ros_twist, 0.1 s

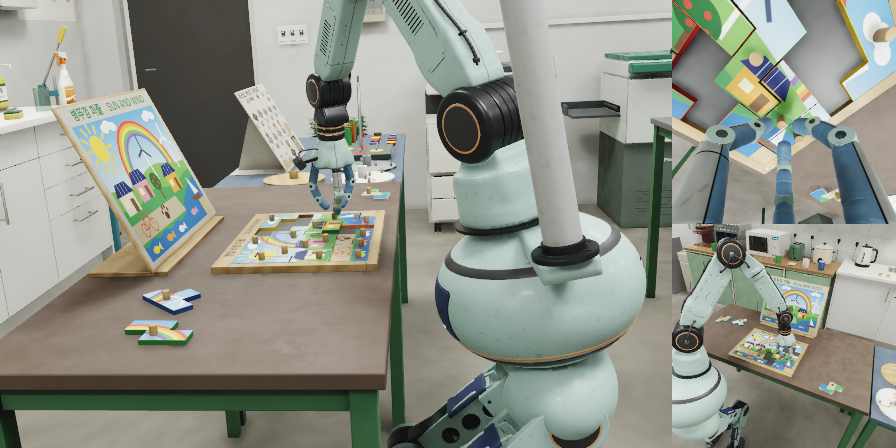R 248 -348 48, 2 -13 -99, 28 -95 13, 25, tips 0 -23 147, 17 9 146, -17 10 147. Base. Camera 96 1158 402, 10 -96 -26, -99 -9 -6

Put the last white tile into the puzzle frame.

twist: {linear: {x: -0.027, y: -0.129, z: 0.021}, angular: {x: 0.09, y: -0.04, z: -0.89}}
gripper: {position: 0.023}
thumb: {thumb_x: 0.000, thumb_y: 0.000, thumb_z: 0.000}
index: {index_x: 0.000, index_y: 0.000, index_z: 0.000}
middle: {middle_x: 0.000, middle_y: 0.000, middle_z: 0.000}
cmd_vel: {linear: {x: 0.000, y: 0.000}, angular: {z: 0.00}}
